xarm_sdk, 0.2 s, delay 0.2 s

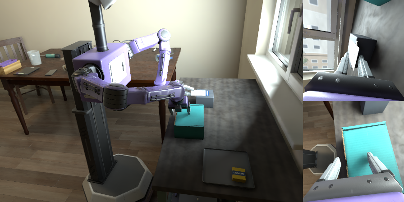R 488 -26 92, 1 51 -86, 99 12 9, 82. L 506 258 83, 96 11 -25, -25 -3 -97, 30. Base. Camera 706 -1115 746, -29 84 -46, 95 30 -6
right.set_servo_cartesian([488.3, -25.8, 91.9, 174.3, -30.1, 99.9])
right.set_gripper_position(737)
left.set_servo_cartesian([505.8, 258.4, 82.6, -104.4, 0.1, -83.7])
left.set_gripper_position(272)
base.move(0.0, 0.0, 0.0)

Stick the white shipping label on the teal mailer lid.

right.set_servo_cartesian([488.5, -25.7, 89.6, 174.5, -30.1, 99.8])
left.set_servo_cartesian([505.9, 258.4, 82.4, -104.4, 0.1, -83.6])
left.set_gripper_position(1)
base.move(-0.2, 0.0, 0.0)
